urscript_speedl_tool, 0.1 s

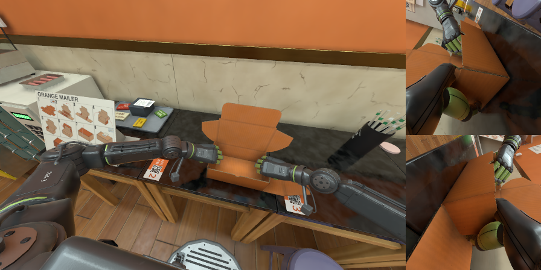R 257 531 322, -3 81 58, -96 -19 21, 0, tips 15 39 124, 21 52 125, 4 52 125, -13 52 122, -30 53 110. L 43 513 365, 28 83 48, -95 17 26, 20, tips 15 -31 123, 21 -67 125, 4 -66 125, -13 -65 122, -28 -63 109. Base. Camera 549, 0 70 72, 100 0 0

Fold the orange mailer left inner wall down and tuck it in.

speedl(in_tool([0.000, 0.000, 0.000, 0.00, 0.00, 0.00]), a=5) # right
rq_move(255) # right
set_thumb([0.000, 0.000, 0.000]) # right
set_index([0.000, 0.000, 0.000]) # right
set_middle([0.000, 0.000, 0.000]) # right
set_ring([0.000, 0.000, 0.000]) # right
set_little([0.000, 0.000, 0.000]) # right
speedl(in_tool([-0.002, 0.002, -0.005, 0.00, 0.00, 0.00]), a=5) # left
rq_move(247) # left
set_thumb([-0.001, -0.014, -0.007]) # left
set_index([-0.002, 0.012, -0.006]) # left
set_middle([0.000, 0.000, 0.000]) # left
set_ring([0.000, 0.000, 0.000]) # left
set_little([0.000, 0.000, 0.000]) # left
set_base([0.000, 0.000, 0.00])
